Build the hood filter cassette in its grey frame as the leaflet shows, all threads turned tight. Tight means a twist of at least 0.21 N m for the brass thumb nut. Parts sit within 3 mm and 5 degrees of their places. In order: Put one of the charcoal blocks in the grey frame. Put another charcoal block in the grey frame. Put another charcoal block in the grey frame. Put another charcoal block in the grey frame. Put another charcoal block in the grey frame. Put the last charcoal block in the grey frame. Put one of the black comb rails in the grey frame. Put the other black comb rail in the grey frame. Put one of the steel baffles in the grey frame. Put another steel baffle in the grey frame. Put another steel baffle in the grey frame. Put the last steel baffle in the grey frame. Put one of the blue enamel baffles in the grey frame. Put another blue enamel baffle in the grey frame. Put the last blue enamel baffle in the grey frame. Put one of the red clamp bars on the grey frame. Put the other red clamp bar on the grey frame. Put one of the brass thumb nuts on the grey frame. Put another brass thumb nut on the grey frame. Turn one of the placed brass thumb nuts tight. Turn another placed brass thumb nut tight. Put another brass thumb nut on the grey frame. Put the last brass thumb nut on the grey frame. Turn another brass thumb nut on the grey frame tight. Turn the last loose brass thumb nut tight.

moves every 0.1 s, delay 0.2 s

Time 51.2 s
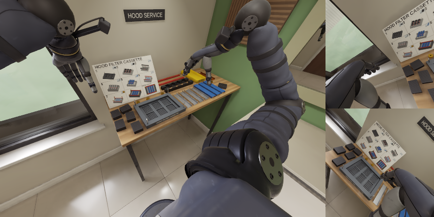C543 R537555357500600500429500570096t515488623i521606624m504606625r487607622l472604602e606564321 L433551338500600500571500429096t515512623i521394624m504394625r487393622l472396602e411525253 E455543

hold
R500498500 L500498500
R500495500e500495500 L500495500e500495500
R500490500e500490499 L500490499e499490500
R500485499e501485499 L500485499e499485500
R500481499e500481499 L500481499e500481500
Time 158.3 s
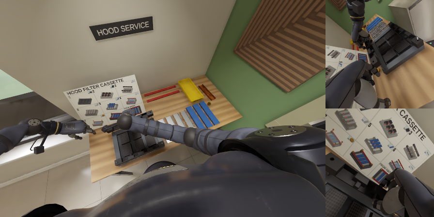C558 R450659325505600502461500592013t515528624i516567625m507545563r490542556l478542551e536624288 L394653299500600500408500461040t515491624i515416626m506456574r490460566l479461560e366563226 E482558

R500501499500501499500e499498503
R500503498499501498500e498497506
R501503499e500497507
R501503500e502497507
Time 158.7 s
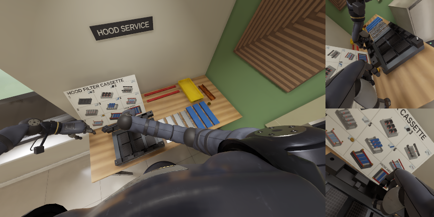C558 R450660324506600502462500592013t515528624i516567625m507545563r490542556l478542551e536624289 L394653299500600500408500461040t515491624i515416626m506456574r490460566l479461560e366563226 E482558

Re501498505
R500500501
R499500500
R499500499
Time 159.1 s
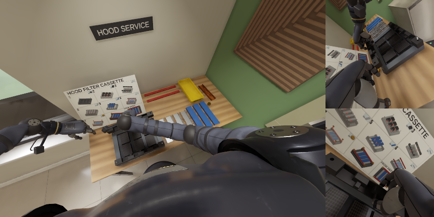C558 R450661324507600502462501593013t515528624i516567625m507545563r490542556l478542551e536622291 L394653299500600500408500461040t515491624i515416626m506456574r490460566l479461560e366563226 E482558

R500500498
hold
R501500499
R502500500
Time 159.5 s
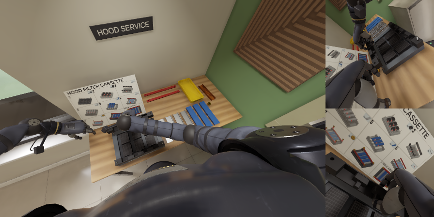C558 R450661324507600501462501592013t515528624i516567625m507545563r490542556l478542551e536622291 L394653299500600500408500461040t515491624i515416626m506456574r490460566l479461560e366563226 E482558

hold
R501500501
R500501501
R499501500
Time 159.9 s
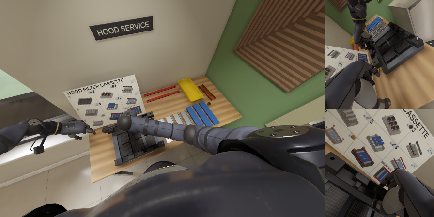C558 R450661324507600501462501592013t515528624i516567625m507545563r490542556l478542551e537623291 L394653299500600500408500461040t515491624i515416626m506456574r490460566l479461560e366563226 E482558

hold
hold
hold
R501501500500501501500
